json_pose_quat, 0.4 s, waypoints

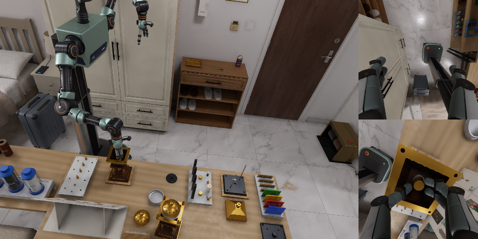R 457 -486 213, 0 0 -100, 60 -80 1, 25, tips 0 -21 145, 12 20 146, -12 21 146. L 314 326 581, 0 0 -100, 0 -100 0, 126, tips 0 75 145, 12 -74 147, -12 -74 147. Base. Camera 938 -1327 1377, -12 73 -67, 97 24 9
{"right": {"position": [0.457, -0.486, 0.213], "rotation": [0.003, 0.948, 0.319, 0.001], "gripper": 0.025, "thumb": [0.000, -0.021, 0.145], "index": [0.012, 0.020, 0.146], "middle": [-0.012, 0.021, 0.146]}, "left": {"position": [0.314, 0.326, 0.581], "rotation": [0.000, -1.000, 0.000, 0.001], "gripper": 0.126, "thumb": [0.000, 0.075, 0.145], "index": [0.012, -0.074, 0.147], "middle": [-0.012, -0.074, 0.147]}, "base": [0.000, 0.000, 0.000]}

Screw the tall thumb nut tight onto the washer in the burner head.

{"right": {"position": [0.456, -0.487, 0.213], "rotation": [0.002, 0.714, 0.700, -0.002], "middle": [-0.012, 0.020, 0.146]}}
